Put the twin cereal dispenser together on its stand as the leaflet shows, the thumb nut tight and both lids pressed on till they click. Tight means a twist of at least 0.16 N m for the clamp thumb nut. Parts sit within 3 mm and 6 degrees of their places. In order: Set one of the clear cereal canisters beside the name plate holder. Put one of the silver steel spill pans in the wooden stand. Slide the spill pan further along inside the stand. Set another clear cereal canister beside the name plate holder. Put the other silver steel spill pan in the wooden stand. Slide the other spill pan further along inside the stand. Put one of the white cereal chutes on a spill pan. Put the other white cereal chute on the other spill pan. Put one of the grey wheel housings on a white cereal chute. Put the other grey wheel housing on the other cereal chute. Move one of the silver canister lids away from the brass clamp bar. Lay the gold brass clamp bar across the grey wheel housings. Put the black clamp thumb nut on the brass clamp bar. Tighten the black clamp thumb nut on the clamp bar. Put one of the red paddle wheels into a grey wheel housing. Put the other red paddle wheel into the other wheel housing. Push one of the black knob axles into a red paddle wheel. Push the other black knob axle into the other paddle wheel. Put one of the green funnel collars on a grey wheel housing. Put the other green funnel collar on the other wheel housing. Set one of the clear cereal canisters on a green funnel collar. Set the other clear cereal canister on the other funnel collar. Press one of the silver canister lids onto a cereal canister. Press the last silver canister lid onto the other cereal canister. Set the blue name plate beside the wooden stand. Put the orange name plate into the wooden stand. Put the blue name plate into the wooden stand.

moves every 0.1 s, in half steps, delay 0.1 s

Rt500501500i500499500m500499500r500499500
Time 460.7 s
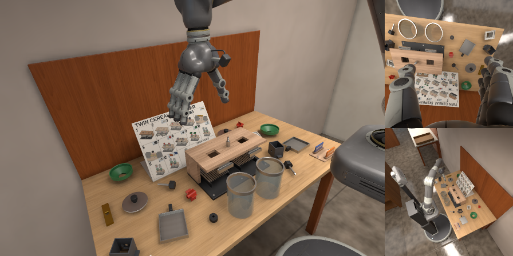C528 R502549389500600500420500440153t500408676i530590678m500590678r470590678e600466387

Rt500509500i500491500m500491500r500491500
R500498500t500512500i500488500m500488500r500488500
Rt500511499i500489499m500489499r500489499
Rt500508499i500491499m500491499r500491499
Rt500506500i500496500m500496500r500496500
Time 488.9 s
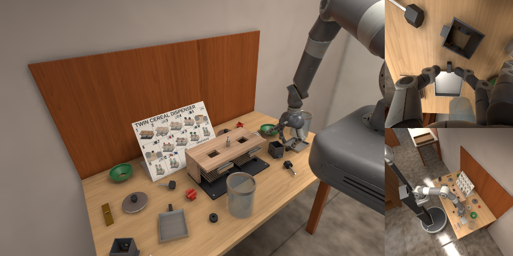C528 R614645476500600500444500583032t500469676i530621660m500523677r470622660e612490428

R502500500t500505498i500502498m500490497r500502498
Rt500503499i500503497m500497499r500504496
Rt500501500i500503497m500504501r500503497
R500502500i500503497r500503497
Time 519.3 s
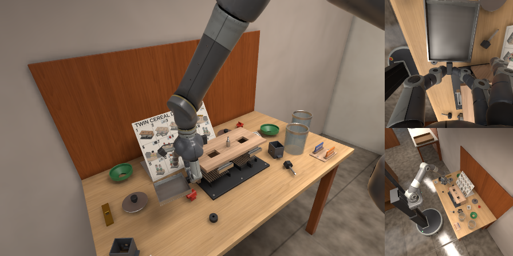C528 R491615386499600500468499595007t500485675i530599674m500515677r470595676e543470354

R590488492500562500500i500496502
R590490492500562500500
R592490492500562500500
R592488492500562500500
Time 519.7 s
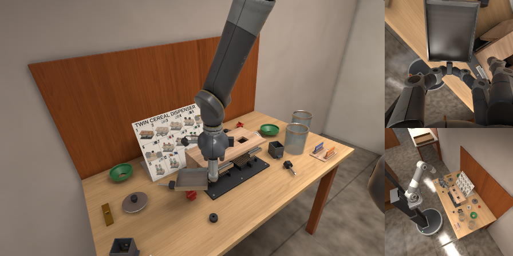C528 R508613385498600501510499599007t500485675i530596676m500515677r470595676e549460350

R592488492500562502500
R592488492500562502500
R592494492500562502500
R586520493500560502500
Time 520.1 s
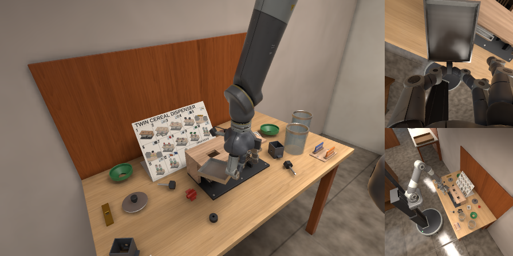C528 R531610383497600502560500580007t500485675i530595676m500515677r470595676e556452348

R578552493500554500500
R548588496500532500500
R516612499500512500500
R497608508
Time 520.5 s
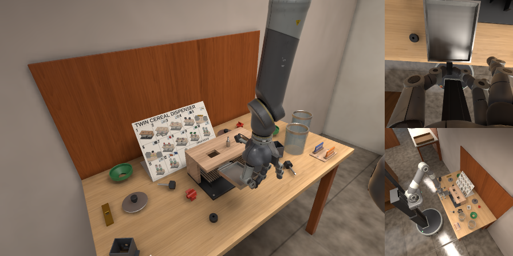C528 R545625382498600503583500556007t500485675i530595676m500515677r470595676e558456359

R487590517
R482572524
R481560530
R479546532
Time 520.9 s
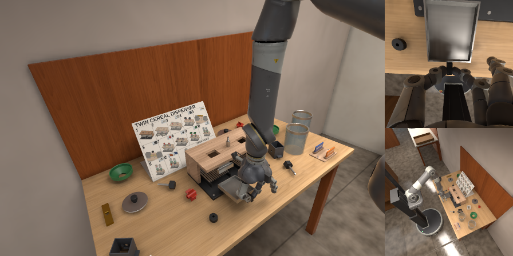C528 R542644386498600503583500556007t500485675i530595676m500515677r470595676e552476373

R480534528
R487518517
hold
hold
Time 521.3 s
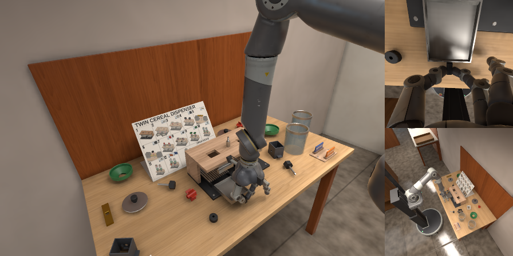C528 R539651391498600503583500556007t500485675i530595676m500515677r470595676e550484376

hold
hold
R493502509504500498500
R486504519505502494500
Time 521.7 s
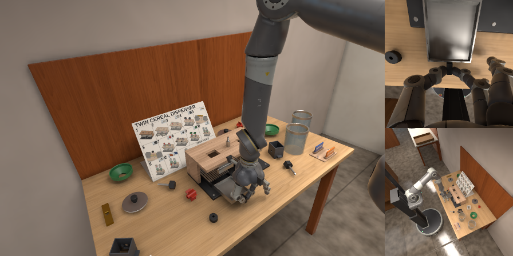C528 R539651391498600503583500556007t500485675i530595676m500515677r470595676e550484376

R480504528
R477500530
R481498532502500500500
R484500527
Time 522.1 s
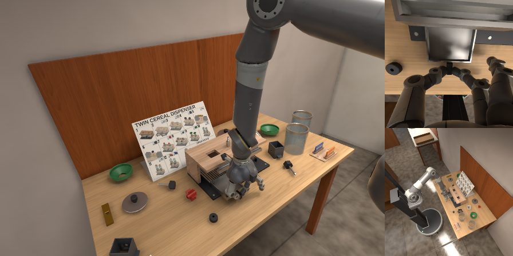C528 R535651396501600506583496555007t500485675i530595676m500515677r470595676e544487370

R489500515
hold
hold
hold
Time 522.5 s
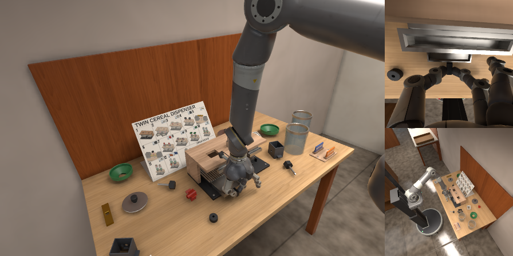C528 R532651400501600506583496555007t500485675i530595676m500515677r470595676e542488369

Rt500519491m500469484
R500498500t500507498m500489496
Rt500499500m500501500
R500494500t500498500m500502500
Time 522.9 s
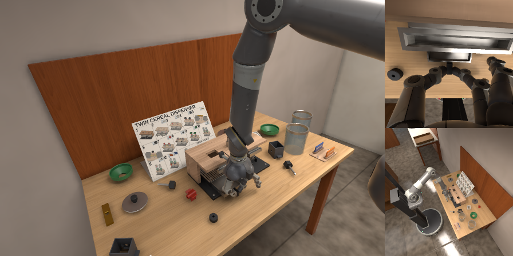C528 R532651400501600506583496555009t500484675i530595676m500516677r470595676e542488369

R502474500500498500500t500497499m500502499
R504458496500494500500t500496499m500503499
R519464482498474498500t500496500i500502499r500502499
R533482467494454495500t500496501i500515492m500503501r500515492
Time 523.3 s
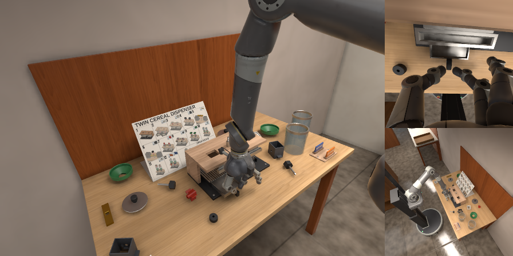C528 R533646400501600507582496557014t500481675i530595676m500518677r470595676e543483367

R541492460492446495500t500497501i500522487r500517491
R543496458492442497500t500497501i500522486r500516490
R543498458494442499500i500514489r500515489
R543500458494442497500i500509493m500501500r500513490
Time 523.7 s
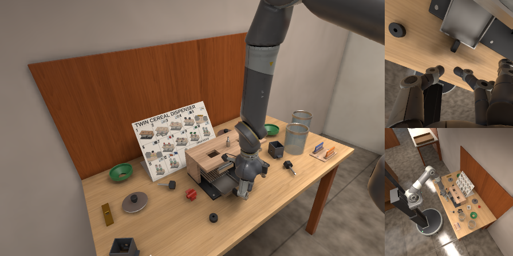C528 R542643390502600502549497587021t500477676i530618663m500521678r470613666e549478371

R541498458492442497500i500504496
R541498458492444499500i500503497
R543500460492444499500i500505496
R541502462490444499500r500501499
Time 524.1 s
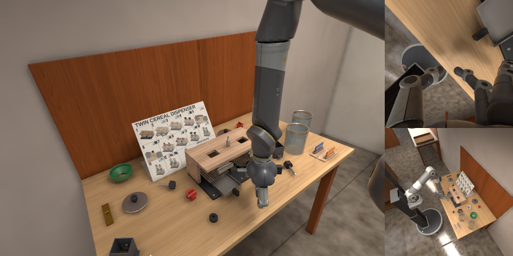C528 R551643381504600498506501600023t500476676i530619662m500522678r470624658e554476374

R535508463490444501500i500505496
R531514469492444501500i500504496
R526522476492446501500i500502498
R515532485492452503500
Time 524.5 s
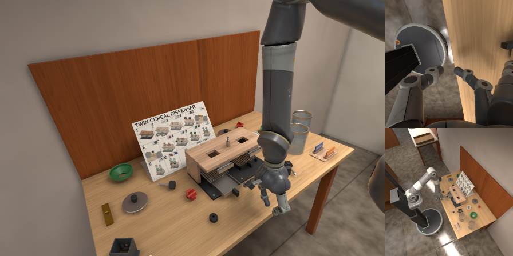C528 R559645373505600494463508592023t500476676i530624658m500522678r470624657e556477378

R507542493494470503500
R504540500498488500500
R502524500
R498508500500500500500
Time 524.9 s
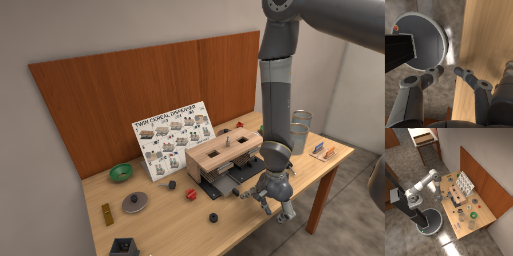C528 R561654372506599491445510583023t500476676i530625657m500522678r470624657e555485382

R500500500
hold
hold
hold
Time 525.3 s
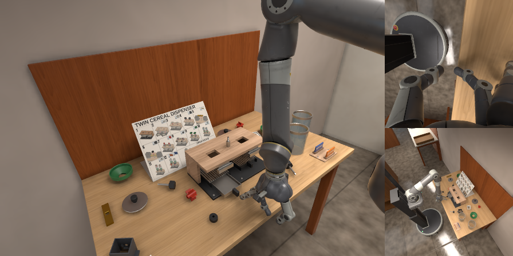C528 R560654372506599491445510583023t500476676i530625657m500522678r470624657e554486382

R485500517
R473500538
R466500549
R464500553
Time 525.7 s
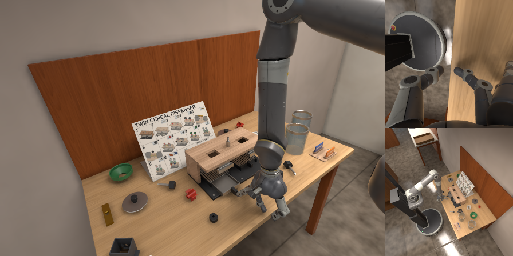C528 R557654377506599491445510583023t500476676i530624657m500522678r470624657e555486383

R465500555
R466500553
R472500543
R477498532i500501499
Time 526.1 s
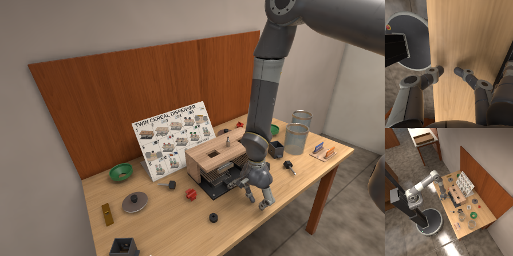C528 R549654389506599491445510583023t500476676i530624657m500522678r470624657e558488385

R484498523
R489500517e507506507
R495500510e506504505
Re502500502
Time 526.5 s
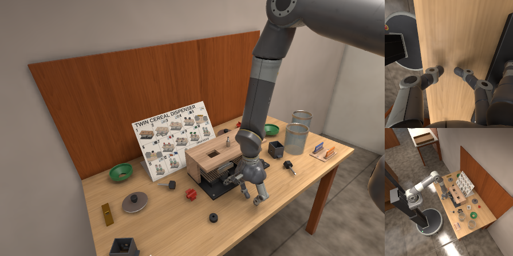C528 R546654393506599491445511583023t500476676i530623659m500522678r470624657e559489387

hold
hold
R514492477t500495500i500505496m500504500
R528478455t500487500m500513500
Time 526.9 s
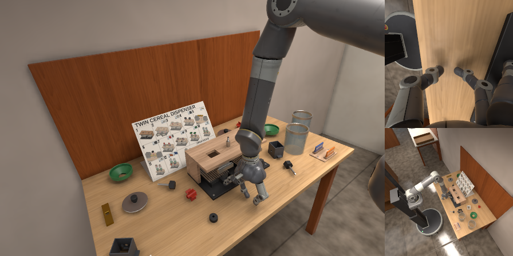C528 R546654393505599492445510583023t500476676i530623659m500522678r470624657e559489387

R530442453t500479500i500501499m500520500
R523406466t500479500i500499501m500521500
R513384483m500514500
R505374494
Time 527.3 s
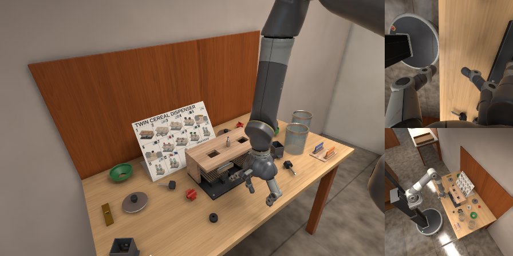C528 R552638385505600492445509583063t500456676i530625656m500543678r470624657e561475381

R502374498
R500382500
R500406500
R500436500
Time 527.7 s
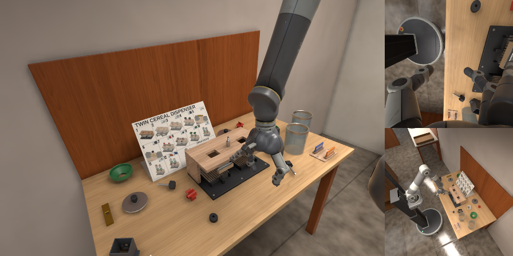C528 R552612384505600493445509583072t500451676i530625657m500547678r470625657e574452370

R500470500
R500492502
hold
hold
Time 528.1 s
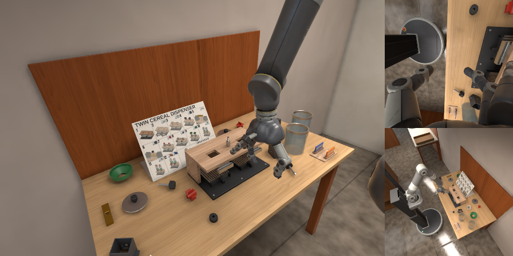C528 R552606384505600492445510583072t500451676i530625657m500547678r470625657e579446365

hold
B507500500
B519500500
B532500500
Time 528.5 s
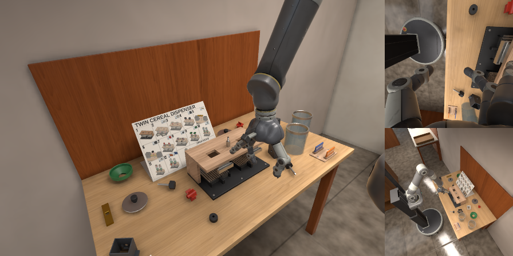C528 R551606385505600492445510583072t500451676i530625657m500547678r470625657e578446366

R496502504 B543500501
B552500501
B558500501
B561500501
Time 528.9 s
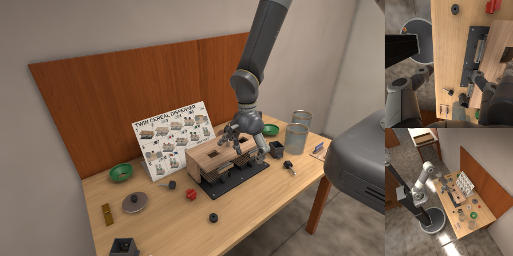C528 R540606402505600492445510583072t500451676i530625657m500547678r470625657e568446381

B561500501
B557500501
B550500501
B541500501
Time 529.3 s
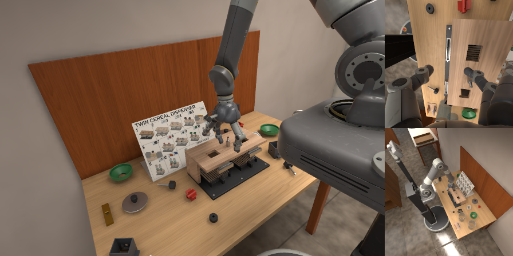C528 R525606424506599491445510583072t500451676i530625657m500547678r470625657e553446403

B530500500
B517500500
hold
hold
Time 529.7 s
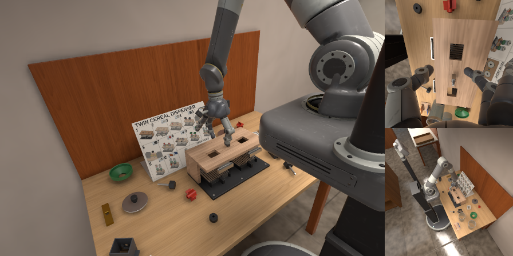C528 R519606434506599491445511583072t500451676i530625657m500547678r470625657e546446415

hold
hold
hold
hold
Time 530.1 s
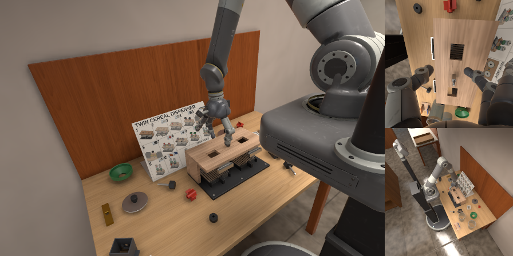C528 R519606433506599491445510583072t500451676i530625657m500547678r470625657e546446415

hold
hold
R518492521500502500500
R538484543502506500500
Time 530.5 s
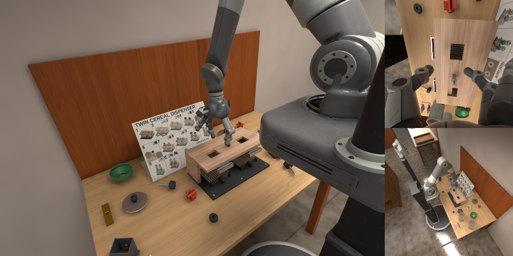C528 R519606433506599491445510583072t500451676i530625657m500547678r470625657e546446415

R558476569502510502500
R572474584502512502500
R578480594504514500500
R579488598504514500500
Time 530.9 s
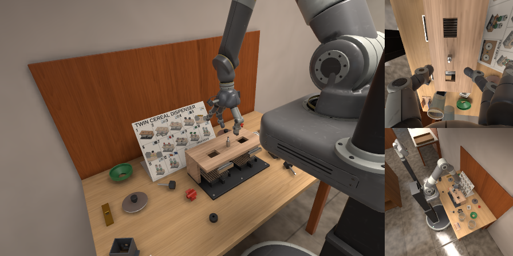C528 R531601447504600493450509586072t500451676i530625657m500547678r470625657e556444418

R579502596504514502500
R581514595504514502500
R578532594504514500500
R574546592504514500500
